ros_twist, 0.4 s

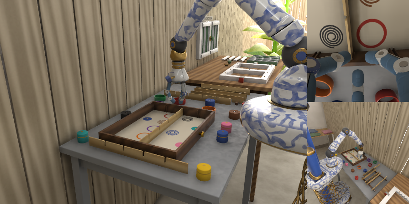R 485 -181 85, -1 2 -100, 65 -76 -3, 25, tips 0 -20 147, 17 10 147, -18 11 146. Base. Camera 328 940 458, 22 -92 -32, -97 -23 -2

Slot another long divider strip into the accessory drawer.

twist: {linear: {x: -0.054, y: -0.264, z: 0.001}, angular: {x: -0.02, y: 0.00, z: -1.08}}
gripper: {position: 0.025}
thumb: {thumb_x: 0.000, thumb_y: 0.000, thumb_z: 0.000}
index: {index_x: 0.000, index_y: 0.000, index_z: 0.000}
middle: {middle_x: 0.000, middle_y: 0.000, middle_z: 0.000}
cmd_vel: {linear: {x: 0.000, y: 0.000}, angular: {z: 0.000}}
